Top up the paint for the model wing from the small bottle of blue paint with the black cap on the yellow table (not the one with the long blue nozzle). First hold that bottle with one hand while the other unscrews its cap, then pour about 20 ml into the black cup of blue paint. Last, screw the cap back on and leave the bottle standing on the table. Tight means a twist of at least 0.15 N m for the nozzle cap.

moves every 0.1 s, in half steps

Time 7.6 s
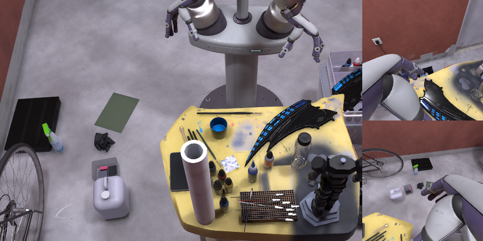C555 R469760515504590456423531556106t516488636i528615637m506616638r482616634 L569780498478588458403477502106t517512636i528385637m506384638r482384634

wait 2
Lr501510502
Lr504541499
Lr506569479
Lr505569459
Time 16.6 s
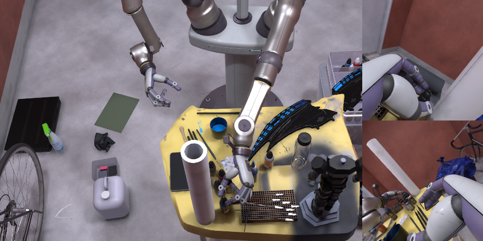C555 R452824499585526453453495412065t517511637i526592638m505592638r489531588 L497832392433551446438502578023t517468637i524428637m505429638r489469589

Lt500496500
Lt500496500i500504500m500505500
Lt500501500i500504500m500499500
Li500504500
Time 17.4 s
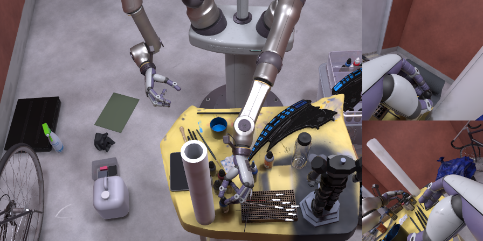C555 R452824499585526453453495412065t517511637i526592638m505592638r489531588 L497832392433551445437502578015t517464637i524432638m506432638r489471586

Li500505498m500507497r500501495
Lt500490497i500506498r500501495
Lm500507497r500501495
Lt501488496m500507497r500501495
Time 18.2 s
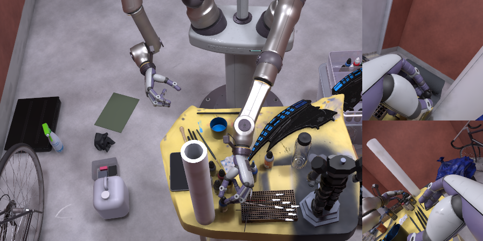C555 R452824499585526453453495412065t517511637i526592638m505592638r489531588 L497832392433551446437502578014t518464637i524434637m506433638r489473574

L504480502t500485495r500500497
L503480504i499507498m500509496r500499497
L501488504
hold
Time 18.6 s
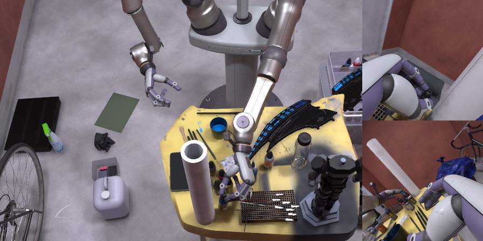C555 R452824499585526453453495412065t517511637i526592638m505592638r489531588 L498829392434551445437502578013t518463637i524434637m505433638r489472570

hold
hold
L500486502502504498500
L501470506503506494500
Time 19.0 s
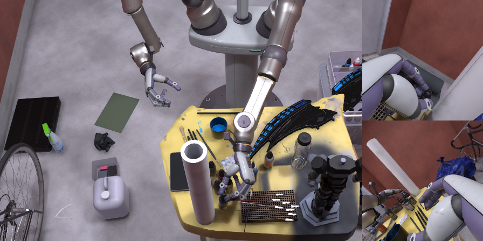C555 R452824499585526453453495412065t517511637i526592638m506592638r489531588 L497827393433552447439502579013t518463637i524434637m506433638r489472570

L501456508503508494500
L501450508505510495500
L500440512505514493500
L500430518503516492500
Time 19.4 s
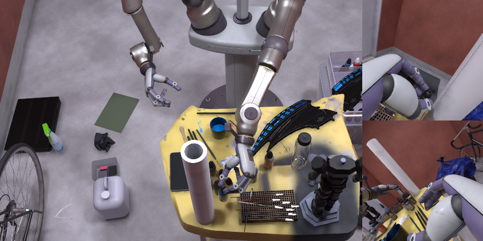C555 R452824499585526453453495412065t517511637i526592638m505592638r489531588 L497815395431556455446502584013t518463637i524434637m505433638r489472570

L499432522501518494500
L495436526501520496500
L490442531500520498500
L485450536502522498500
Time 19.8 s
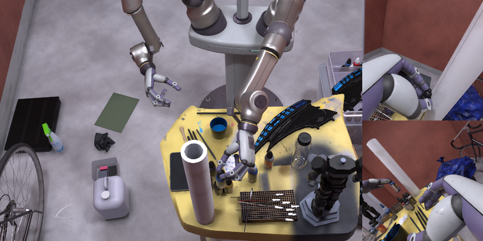C555 R452824499585526453453495412065t517511637i526592638m505592638r489531588 L496802401426558465459503591013t518463637i524434637m505433638r489472570

L482466542502522496500
L476476549504524497500
L475486553504526499500
L472492561504528499500t499486496
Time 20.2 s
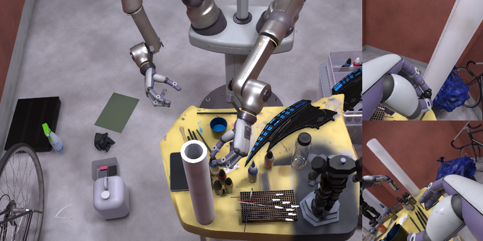C555 R452824499585526453453495412065t517511637i526592638m505592638r489531588 L490797412422559479475502597013t518463637i524434637m505433638r489472570

L472500565502528498500
L471508567502526498500
L473514569502526498500
L475520571502528498500
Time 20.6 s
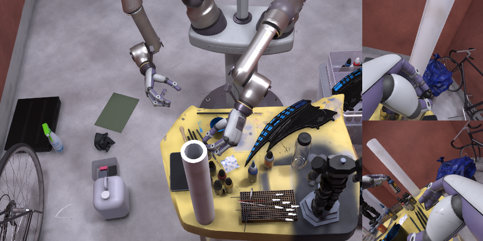C555 R452824499585526453453495412065t517511637i526592638m506592638r489531588 L484799428420559495494501600013t517464637i524434637m506433638r489472570

L476528576502530496500
L478532578502530496500
L482536580502530498500
L484544581502530498500
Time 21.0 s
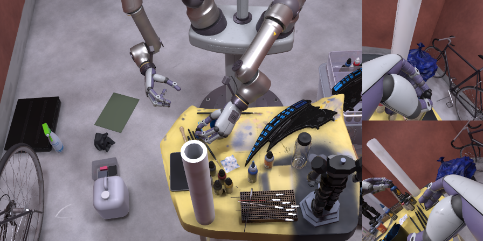C555 R452824499585526453453495412065t517511637i526592638m505592638r489531588 L479806445421560512516500599013t517464637i524434637m505433638r489472570

L488546581502530500500
L490548579502530500500
L492548580502530500500
L492546578502528500500
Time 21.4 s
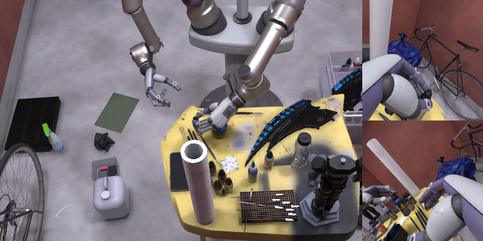C555 R452824499585526453453495412065t517511637i526592638m506592638r489531588 L476815463425560528536500593013t517464637i524434637m505433638r489472570

L495544572502524500500
L496542566500522502500
L497538558500518502500
L498534550502516500500
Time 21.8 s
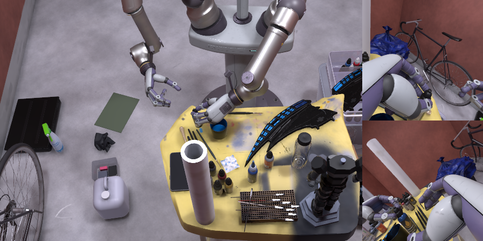C555 R452824499585526453453495412065t517511637i526592638m506592638r489531588 L475823477429559538549501587013t517464637i524434637m506433638r489472570

L498526544502514500500
L499522536500510502500
L500518530500508502500
L499514522500506500500
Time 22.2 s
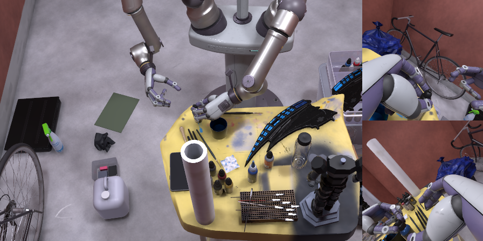C555 R452824499585526453453495412065t517511637i526592638m506592638r489531588 L475828485432559543555502584013t517464637i524434637m506433638r489472570

L498508512500504500500
hold
hold
hold
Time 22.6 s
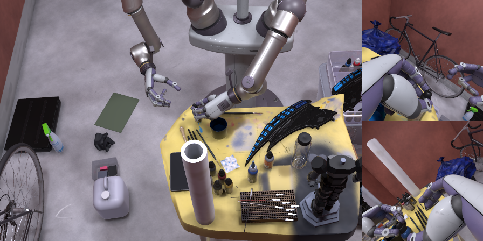C555 R452824499585526453453495412065t517511637i526592638m506592638r489531588 L475828486432559544556502583013t517464637i524434637m505433638r489472570

L502502500499500506500
L506506501498500516500
L508508501500500516500
L504508501
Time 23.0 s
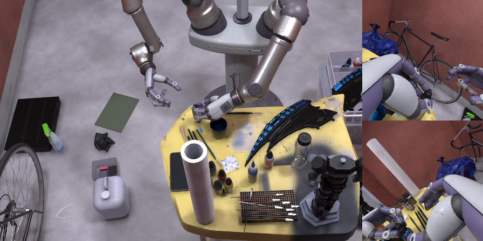C555 R452824499585526453453495412065t517511637i526592638m506592638r489531588 L476829486427553544555507583013t517464637i524434637m506433638r489472570

L502508500499500504500
L500508498
L500508498
L500508500
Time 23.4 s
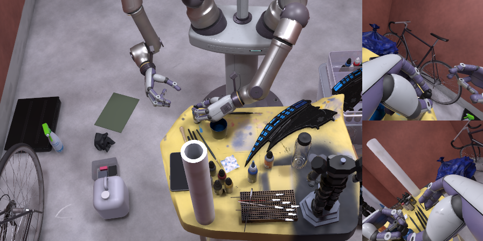C555 R452824499585526453453495412065t517511637i526592638m506592638r489531588 L476831486427552543555508583013t517464637i524434637m505433638r489472570

L502508500
L500508500
L500500500t498486495i500506498m500510495
hold
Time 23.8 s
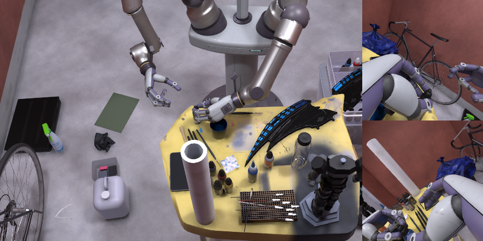C555 R452824499585526453453495412065t517511637i526592638m506592638r489531588 L476831486427552543555508583013t517464637i524434637m506434638r489472570

hold
hold
hold
hold
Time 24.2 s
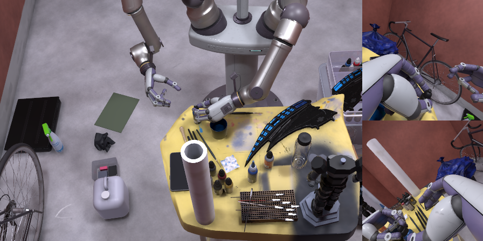C555 R452824499585526453453495412065t517511637i526592638m505592638r489531588 L476831486427552543555508583013t517464637i524435637m505434638r489472570

Lt499490497i500504499m500506497
L500500502t500497499i500501499m500502499
Lt500501500i500499500m500499500
Lt500501500i500499500m500499500
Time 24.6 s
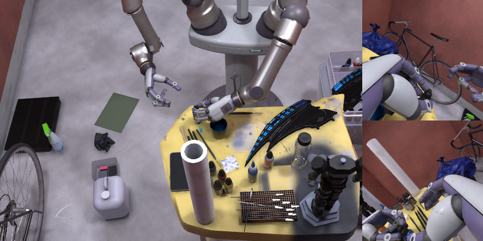C555 R452824499585526453453495412065t517511637i526592638m505592638r489531588 L476831486427552543555508583016t517465637i524434637m505432638r489472570

Lt500502500i500498500m500498500
Lt500502500i500497500m500498500
Lt500506500i501493500m500494500r500500504
Lt500507500i501490501m500492500r500499510
